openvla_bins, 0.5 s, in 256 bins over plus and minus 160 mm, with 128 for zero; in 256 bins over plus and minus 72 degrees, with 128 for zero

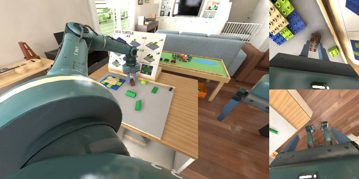R 260 98 222, 0 76 64, 61 51 -60, 110. L -20 -69 738, 2 77 64, 95 -21 23, 29. Base. Head 52 40. Camera 465, 0 -77 -64

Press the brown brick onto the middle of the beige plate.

128 128 128 128 128 128 255 125 119 120 128 131 131 39 128 128 128 128 128
